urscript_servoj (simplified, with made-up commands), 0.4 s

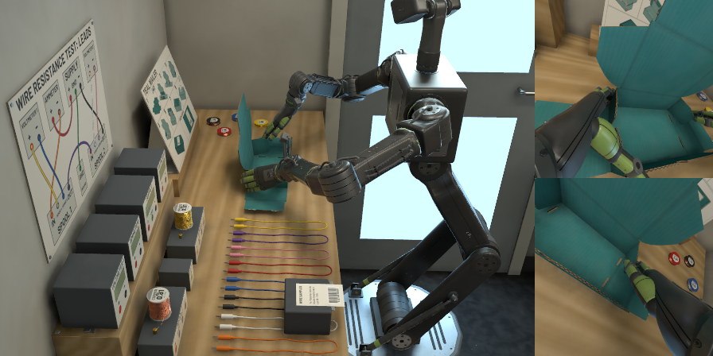R joints 32 48 -31 118 48 -100 44, 413 -252 54, -33 1 -94, 94 -4 -33, 29, tips 55 104 74, 27 143 97, 4 153 102, -17 145 97, -39 121 88. L joints 76 36 -107 104 23 -24 138, 489 -24 46, -8 -82 -56, -98 -5 21, 96, tips 23 36 107, 21 -129 109, 4 -128 110, -12 -122 112, -29 -118 91. Torso joints 450. Base. Camera 449 1630 1051, 2 -85 -53, -100 -3 0
right: servoj([0.5591, 0.8344, -0.5449, 2.0608, 0.8410, -1.7496, 0.7692])
right: rq_move(177)
right: set_thumb([0.055, 0.104, 0.074])
right: set_index([0.027, 0.143, 0.097])
right: set_middle([0.004, 0.153, 0.102])
right: set_ring([-0.017, 0.145, 0.097])
right: set_little([-0.039, 0.121, 0.088])
left: servoj([1.3231, 0.6351, -1.8594, 1.8076, 0.4023, -0.4180, 2.4001])
left: rq_move(0)
left: set_thumb([0.023, 0.036, 0.107])
left: set_index([0.021, -0.129, 0.109])
left: set_middle([0.004, -0.128, 0.110])
left: set_ring([-0.012, -0.122, 0.112])
left: set_little([-0.029, -0.118, 0.091])
set_torso([0.450])
set_base([0.000, 0.000, 0.0000])

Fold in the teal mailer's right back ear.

right: servoj([0.5998, 0.7651, -0.5925, 2.0704, 0.8107, -1.8150, 0.8236])
right: rq_move(178)
right: set_index([0.026, 0.142, 0.098])
right: set_ring([-0.017, 0.144, 0.098])
right: set_little([-0.040, 0.122, 0.086])
left: servoj([1.2868, 0.6357, -1.8389, 1.8032, 0.3538, -0.4278, 2.4026])
left: set_thumb([0.015, 0.033, 0.110])
left: set_index([0.021, -0.126, 0.111])
left: set_middle([0.004, -0.127, 0.111])
left: set_ring([-0.013, -0.123, 0.111])
set_base([0.000, 0.000, 0.0001])
